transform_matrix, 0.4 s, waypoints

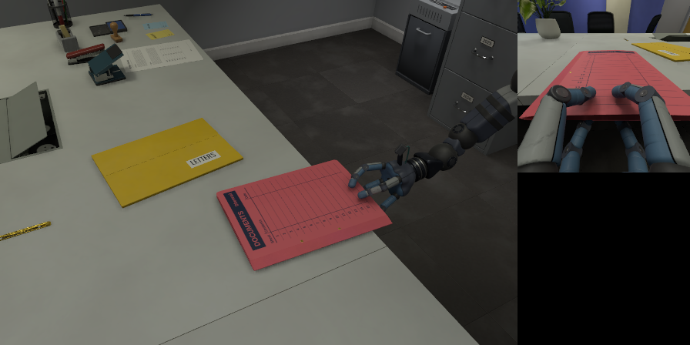R 415 -84 7, 98 -13 -18, -21 -69 -69, 39, tips 0 -27 147, 28 0 147, 0 28 147, -27 0 147. Base. Camera 1021 458 726, -39 -66 -64, -86 51 0
matrix: 0.032 -0.214 0.976 0.415 -0.715 -0.687 -0.127 -0.084 0.698 -0.694 -0.176 0.007; gripper: 0.039; thumb: 0.000 -0.027 0.147; index: 0.028 0.000 0.147; middle: 0.000 0.028 0.147; ring: -0.027 0.000 0.147
base: 0.000 0.000 0.000

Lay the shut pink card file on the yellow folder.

matrix: 0.033 -0.215 0.976 0.415 -0.715 -0.687 -0.127 -0.085 0.698 -0.694 -0.176 0.007; gripper: 0.024; thumb: 0.000 -0.019 0.147; index: 0.019 0.000 0.147; middle: 0.000 0.020 0.147; ring: -0.019 0.000 0.147
